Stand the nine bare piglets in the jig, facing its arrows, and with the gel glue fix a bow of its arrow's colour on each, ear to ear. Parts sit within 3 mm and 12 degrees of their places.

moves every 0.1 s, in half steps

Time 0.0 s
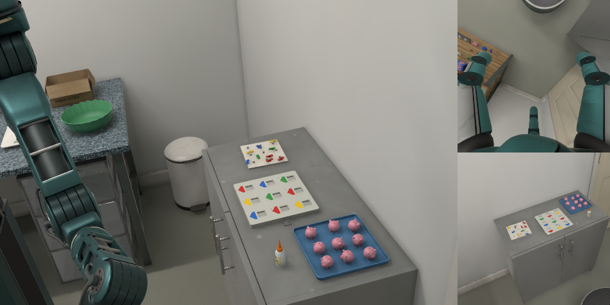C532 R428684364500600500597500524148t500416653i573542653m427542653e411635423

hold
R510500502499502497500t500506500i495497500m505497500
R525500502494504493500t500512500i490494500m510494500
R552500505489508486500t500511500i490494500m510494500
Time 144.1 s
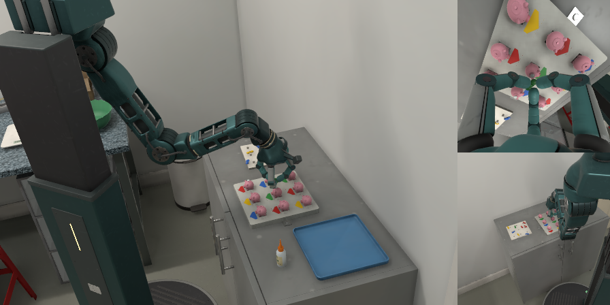C532 R512719547501600501405501470012t500485636i512507636m488507636e432678550

R503520494507486495500i499498499m500498500
R501518496505492495500t500503499i499498499m500498499
R502516500502496498500i499498499m501498499
R500512500i499498499m501498499
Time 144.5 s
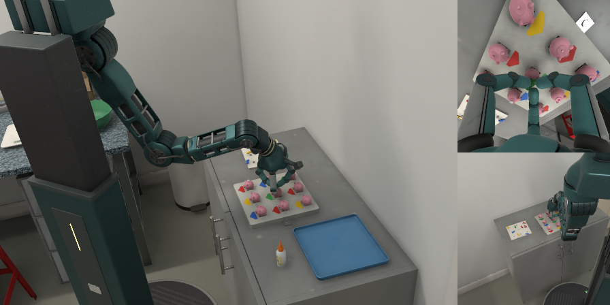C532 R513723546504600505407505463011t500486636i512507636m488507636e430679549

R500506500i499498499m501498499
R500506500i499498499m501498499
R500504500i499498499m501498499
Ri499498499m501498499
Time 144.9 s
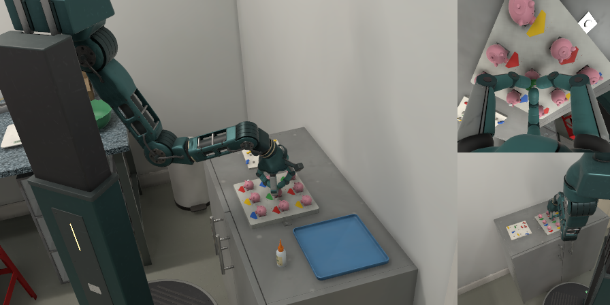C532 R513725546504600505407505463011t500486637i512507636m488507636e430679549

Ri500498499m501498499
Ri500498499m501498499
Ri500498499m501498499
Rt500501500i500499500m500499500
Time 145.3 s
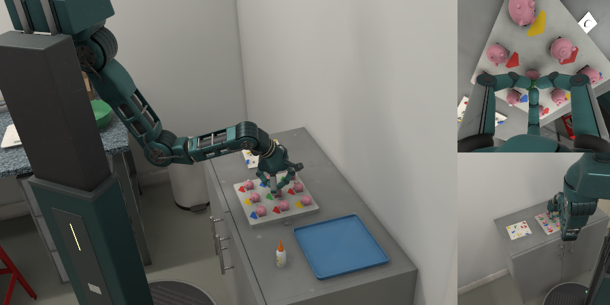C532 R513725546504600505407505463011t500486637i512507636m488507636e430679549

Rt500499500
Ri501501500m499501500
Rt500498500i502501500m498501500
Rt500497500i503502500m497502500
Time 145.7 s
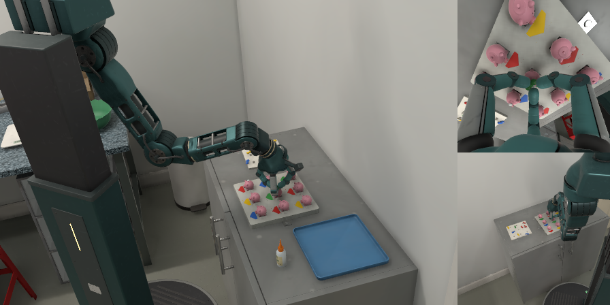C532 R513725546504600505407505463013t500484637i512507636m487507636e430679549

Rt500497500i504502500m496502500
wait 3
Ri500500501
hold
hold
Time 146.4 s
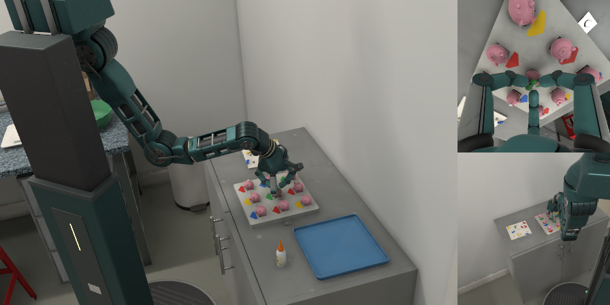C532 R513725546504600505407505463021t500481637i516509637m484509636e430679549

R500490500
R501478504500496500500
R499466522500488500500
R498462547498478500500
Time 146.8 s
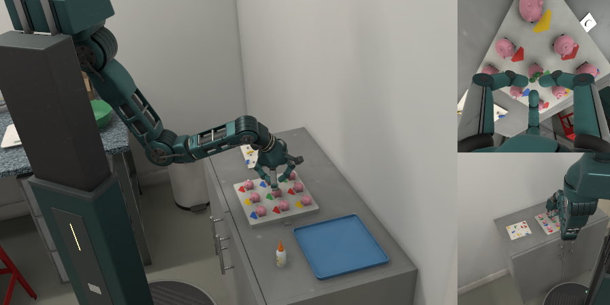C532 R513719549504600505410505458021t500481637i516509637m484509636e431679549

R498472577498472500500
R499484597498468502500
R498494607498464502500
R499498609496464501500
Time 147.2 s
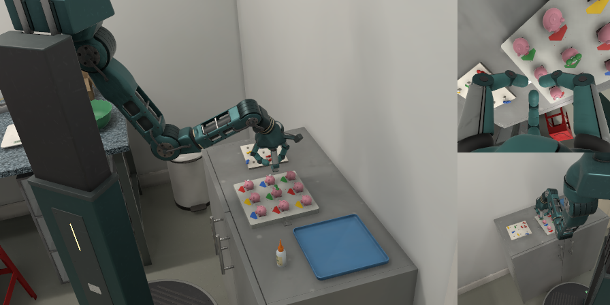C532 R513716570502600503423503437021t500481637i516509637m484509636e434678555

R499500609498464500500
R497500609498464502500
R496500607498464502500
R498502605498466500500
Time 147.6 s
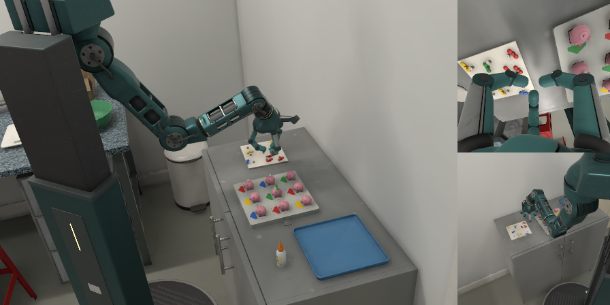C532 R512716593500600501442501419021t500481637i516509637m484509636e438675563

R498506593498470500500
R498512575500474500500
R499516549500482500500
R500514526500490500500
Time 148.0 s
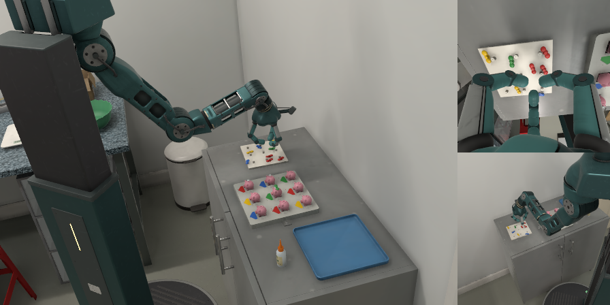C532 R512719607500600499456499410021t500481637i516509637m484509636e442672570

R499510508
R500502502502498500500
hold
hold
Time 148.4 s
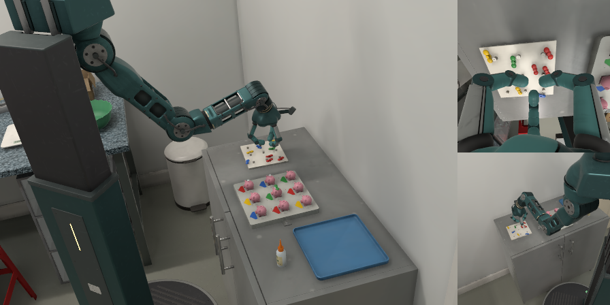C532 R512720608500600500458500409021t500481637i516509637m484509636e442671570

R500514500500498500500
R500528500
R500544498500496500500
R500552498
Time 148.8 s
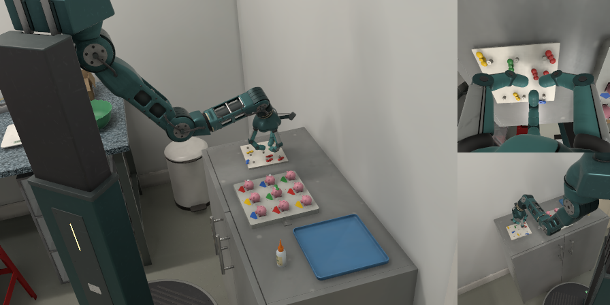C532 R512727607500600500460500409021t500481637i516509637m484509636e442672570

R500546500
R500532500
R500522500
R500518500
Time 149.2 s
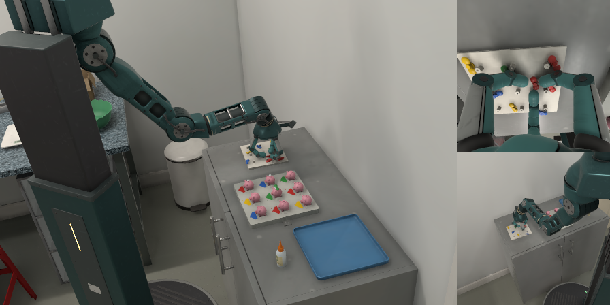C532 R512734607500600500460500409021t500481637i516509637m484509636e442672570

R500510500
hold
Ri501501500
Rt500502500i498499500m502499500
Rt500505500i496498500m504498500
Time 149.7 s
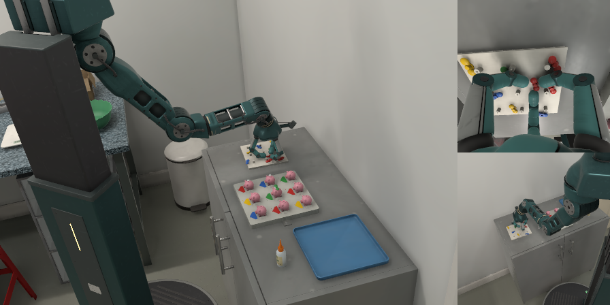C532 R512734607500600500460500409020t500482636i516509636m484509636e442671570

hold
Rt500504501i496498501m504498501
Rt500499501i501500501m504498501
Rt500500499i499499499m501499499
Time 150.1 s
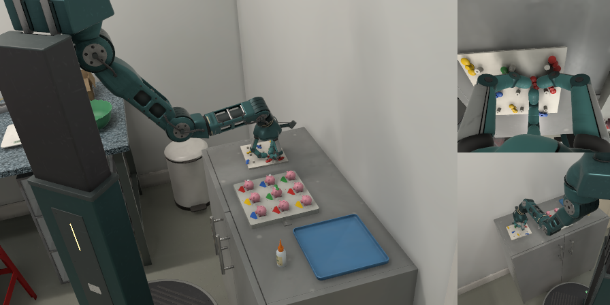C532 R512734607500600500460500409012t500486637i513507637m488507637e442671570

Ri498499498m501499498
Rt500501499
hold
hold
